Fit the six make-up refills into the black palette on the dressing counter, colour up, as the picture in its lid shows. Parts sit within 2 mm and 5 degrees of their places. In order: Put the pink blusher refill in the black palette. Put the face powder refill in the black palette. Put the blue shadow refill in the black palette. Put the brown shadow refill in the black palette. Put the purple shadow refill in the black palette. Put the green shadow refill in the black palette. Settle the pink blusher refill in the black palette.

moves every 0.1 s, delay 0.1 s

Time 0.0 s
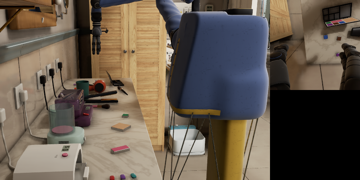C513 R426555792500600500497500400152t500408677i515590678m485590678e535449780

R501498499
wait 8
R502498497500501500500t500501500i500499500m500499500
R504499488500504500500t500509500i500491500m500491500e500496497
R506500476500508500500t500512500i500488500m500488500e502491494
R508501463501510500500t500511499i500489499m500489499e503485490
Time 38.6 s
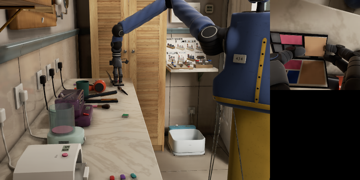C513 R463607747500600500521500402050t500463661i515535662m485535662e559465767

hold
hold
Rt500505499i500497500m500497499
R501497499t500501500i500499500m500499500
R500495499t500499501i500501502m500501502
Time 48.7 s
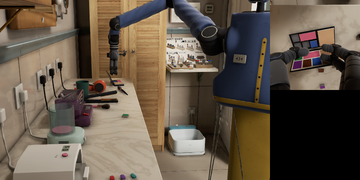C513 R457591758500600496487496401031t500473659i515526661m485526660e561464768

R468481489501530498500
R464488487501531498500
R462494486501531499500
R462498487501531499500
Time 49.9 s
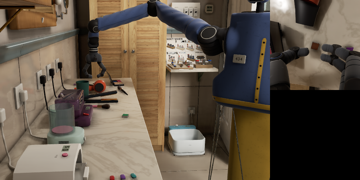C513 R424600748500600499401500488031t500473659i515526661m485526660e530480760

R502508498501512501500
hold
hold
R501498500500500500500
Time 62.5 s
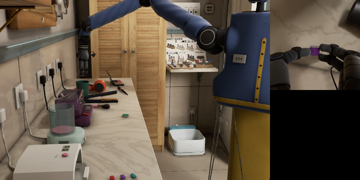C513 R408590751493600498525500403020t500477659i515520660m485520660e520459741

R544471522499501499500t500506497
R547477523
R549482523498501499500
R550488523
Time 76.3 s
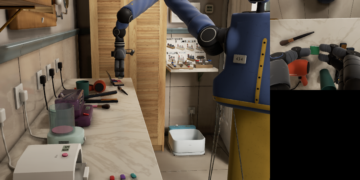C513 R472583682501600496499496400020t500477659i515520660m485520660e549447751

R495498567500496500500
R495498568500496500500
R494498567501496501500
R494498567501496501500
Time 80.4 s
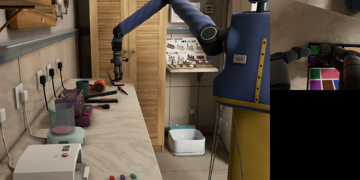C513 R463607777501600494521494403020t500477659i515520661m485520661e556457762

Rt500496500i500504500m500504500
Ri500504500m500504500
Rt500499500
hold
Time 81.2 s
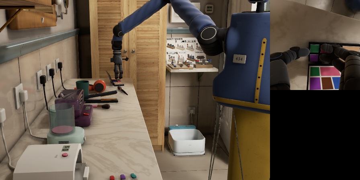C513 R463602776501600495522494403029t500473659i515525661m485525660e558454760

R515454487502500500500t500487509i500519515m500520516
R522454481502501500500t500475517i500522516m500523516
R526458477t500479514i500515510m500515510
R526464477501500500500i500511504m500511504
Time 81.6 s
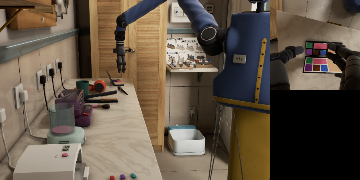C513 R471584770500600498521498402079t500448675i515549676m485549676e570441755

R523470480t500494502
R517477485501500499500t500499500e517494500
R512484489e517515517
R507491493500500500500e513524522
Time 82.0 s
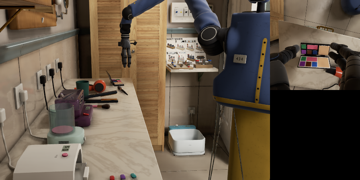C513 R479574764500600500521500402090t500443677i515555678m485555678e581438755

Re503517514
hold
hold
hold
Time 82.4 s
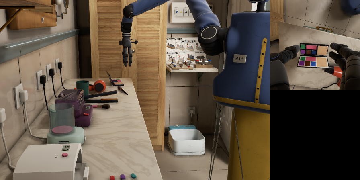C513 R479574763499600500522500402089t500443677i515555678m485555678e584441758

hold
hold
hold
hold
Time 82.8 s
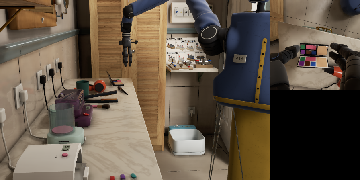C513 R479574763500600500522500402089t500443677i515555678m485555678e584441758

hold
hold
hold
hold
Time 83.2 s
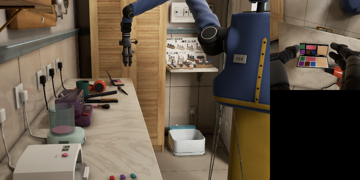C513 R479574763500600500522500402089t500443677i515555678m485555678e584441758

done
